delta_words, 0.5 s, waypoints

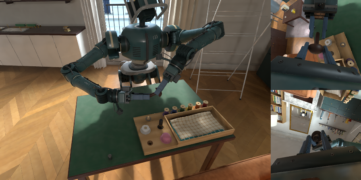R 41 435 522, 99 -3 -11, 11 49 86, 32. L 89 417 527, -57 70 -44, 19 63 75, 45. Base. Camera 666, -2 61 80, 100 3 0

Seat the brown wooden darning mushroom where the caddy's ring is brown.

R left 13 down 6 near 1 tipaway 0 open 1 L right 0 close 5 B500500500
